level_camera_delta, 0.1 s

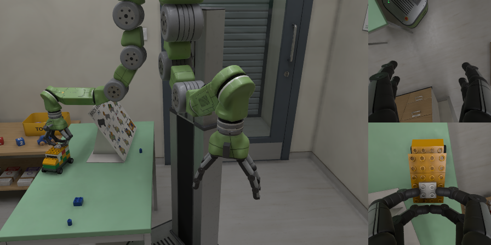R -606 692 1324, 1 100 -3, -98 2 18, 26, tips 18 -24 130, 18 18 129, -18 6 127, -18 -7 127. L 105 441 632, 0 100 0, 96 0 -28, 126, tips 18 74 147, 18 -74 147, -18 -74 147, -18 74 147. Base. Camera 1507, 0 40 92, 100 0 0

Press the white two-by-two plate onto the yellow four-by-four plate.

R499502500501500500502t500498500i500501500m500502500r500498500 L499500500 B500500500
